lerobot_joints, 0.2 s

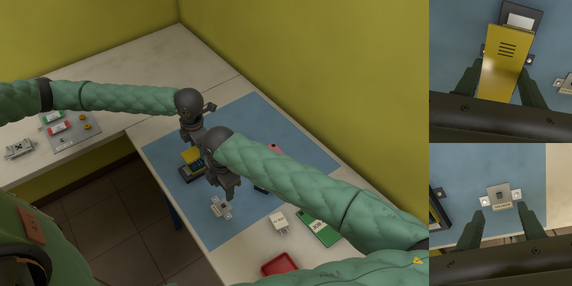R joints 74 36 -102 121 67 -79 104, 564 -40 100, 0 0 -100, -25 -97 0, 50. L joints 43 42 -64 115 56 -93 48, 637 138 73, 1 -5 -100, -25 -97 4, 52. Torso joints 858. Camera 201 -411 922, 44 47 -76, 68 -73 -6
{"right_j1.pos": 73.9, "right_j2.pos": 35.5, "right_j3.pos": -102.1, "right_j4.pos": 121.1, "right_j5.pos": 66.7, "right_j6.pos": -79.0, "right_j7.pos": 103.6, "right_grip.pos": 45, "left_j1.pos": 42.7, "left_j2.pos": 41.7, "left_j3.pos": -63.8, "left_j4.pos": 114.7, "left_j5.pos": 56.2, "left_j6.pos": -93.1, "left_j7.pos": 48.4, "left_grip.pos": 47, "t1.pos": 858.1}

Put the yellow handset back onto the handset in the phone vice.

{"right_j1.pos": 74.0, "right_j2.pos": 38.7, "right_j3.pos": -102.5, "right_j4.pos": 123.2, "right_j5.pos": 66.4, "right_j6.pos": -78.9, "right_j7.pos": 102.6, "right_grip.pos": 45, "left_j1.pos": 41.9, "left_j2.pos": 40.4, "left_j3.pos": -64.8, "left_j4.pos": 113.7, "left_j5.pos": 54.5, "left_j6.pos": -92.2, "left_j7.pos": 49.0, "left_grip.pos": 38, "t1.pos": 857.8}
